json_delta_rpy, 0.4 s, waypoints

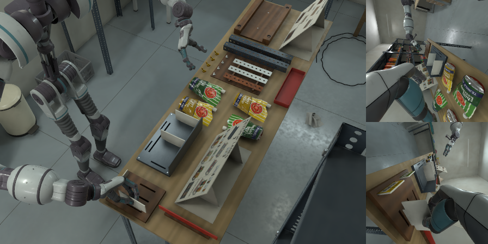R 698 -373 81, 69 7 -72, 0 99 10, 0, tips 21 48 153, 31 67 154, 5 68 154. L 593 396 206, 76 -1 -65, 0 100 -1, 119, tips 21 14 152, 30 -130 154, 6 -130 154. Base. Camera 1216 -812 1499, -30 51 -81, 87 50 -1

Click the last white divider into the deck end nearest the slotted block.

{"right": {"position": {"x": -25.8, "y": 153.0, "z": 13.0}, "rotation": {"roll": 0.1, "pitch": 0.1, "yaw": 0.1}, "thumb": {"thumb_x": 3.0, "thumb_y": 26.8, "thumb_z": -11.6}, "index": {"index_x": -1.5, "index_y": -17.1, "index_z": -7.8}, "middle": {"middle_x": 1.0, "middle_y": -9.9, "middle_z": -4.9}}, "left": {"position": {"x": -0.3, "y": 0.3, "z": -0.7}, "index": {"index_x": 0.0, "index_y": 0.1, "index_z": 0.0}, "middle": {"middle_x": 0.0, "middle_y": 0.1, "middle_z": 0.0}}, "base": {"forward": -0.1, "left": 0.1, "turn_left": 0.0}}
